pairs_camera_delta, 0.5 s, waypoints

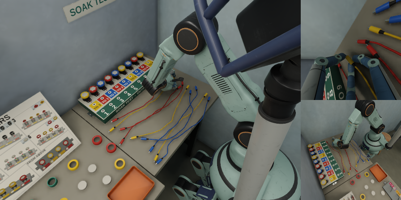R 122 -110 1090, 45 -17 88, -29 90 32, 18, tips 0 -24 147, 11 6 147, -11 7 146. Base. Camera 781, -3 -65 -76

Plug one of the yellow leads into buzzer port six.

position x=+1 y=+0 z=+0 rotation rx=+0.4 ry=+0.3 rz=+0.0 grip=-4 thumb thumb_x=+0 thumb_y=+4 thumb_z=-2 index index_x=-4 index_y=-2 index_z=+0 middle middle_x=+1 middle_y=-1 middle_z=+1 | base forward=+0 left=+0 turn_left=+0.0
